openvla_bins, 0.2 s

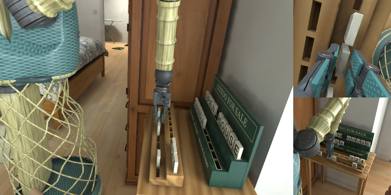R 65 102 1025, -6 91 40, -100 -8 3, 22. Base. Camera 581, 6 -91 -40

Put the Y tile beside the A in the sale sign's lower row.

128 128 128 128 128 128 20 128 128 128
